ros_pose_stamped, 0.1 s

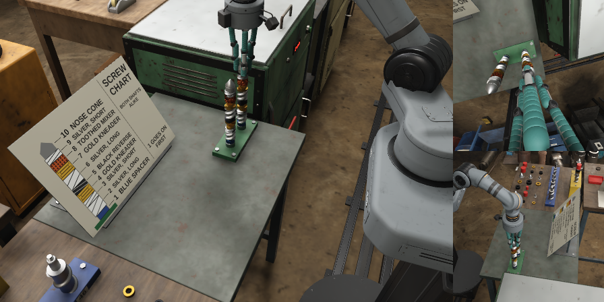R 522 -298 246, -1 0 -100, 37 -93 0, 26. Base. Camera 265 612 841, 23 -67 -70, -95 -32 -1
pose: {position: {x: 0.5216, y: -0.2984, z: 0.2458}, orientation: {x: -0.982, y: -0.188, z: 0.003, w: 0.001}}
gripper: {position: 0.0257}
base: {forward: 0.0000, left: 0.0000, turn_left: 0.000}

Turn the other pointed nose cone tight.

pose: {position: {x: 0.5216, y: -0.2984, z: 0.2458}, orientation: {x: -0.999, y: 0.051, z: 0.003, w: 0.002}}
gripper: {position: 0.0200}
